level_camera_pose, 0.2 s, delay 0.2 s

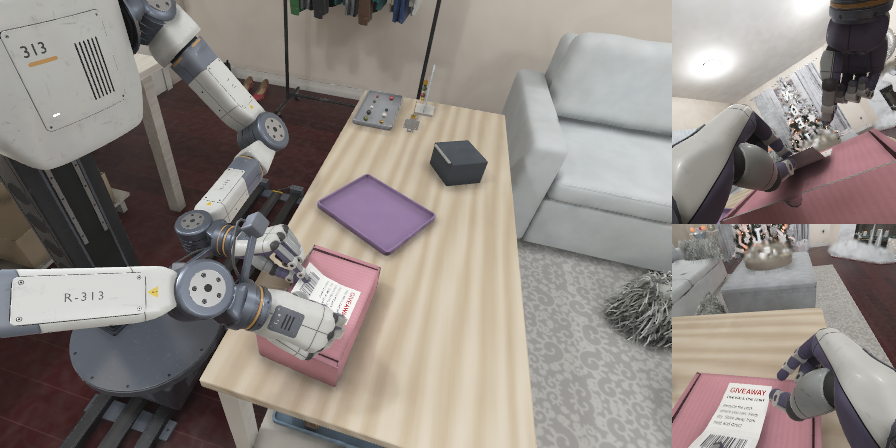R 21 512 347, 36 74 56, 85 -2 -52, 4, tips 15 33 124, 16 60 125, 6 43 74, -10 40 66, -22 39 59. L -28 536 438, 79 53 -32, -53 84 8, 0, tips 15 -41 123, 17 -51 125, 7 -45 63, -10 -43 56, -22 -42 51. Base. Camera 638, 4 68 74, 100 -6 0
R505628337536574556585498448004t500500500i500500500m500500500r500500500l500500500 L493634359579553468447584508000t500500500i500500500m500500500r500500500l500500500 B500500500

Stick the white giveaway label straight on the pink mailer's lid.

R510634349537574556585498447004t500499500i500500501r500500501 Lt503488495i502512495m500501501l501500500
